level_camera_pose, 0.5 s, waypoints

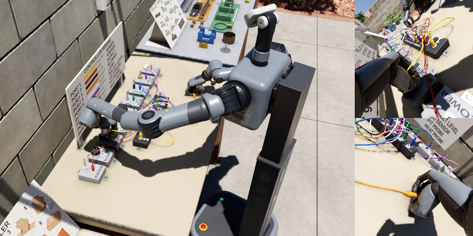R 132 1363 1730, -2 100 -1, -99 -2 12, 2, tips 17 32 107, 25 57 108, 6 44 73, -13 41 65. L -282 1300 1324, 1 100 3, -54 4 -84, 2, tips 17 -36 122, 24 -56 124, 6 -53 123, -14 -43 57. Base. Camera 1361, 2 66 75, 100 -3 0
R533841683498600499401498512002t500500500i500500500m500500500r500500500 L429825581501600503446504416002t500500500i500500500m500500500r500500500 B500500500

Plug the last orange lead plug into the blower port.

R533841682498600499401498512000t501504499i500496499m500500494r500500495 L430828580502600502446503416000t501482493i499508497m500510494r500501500
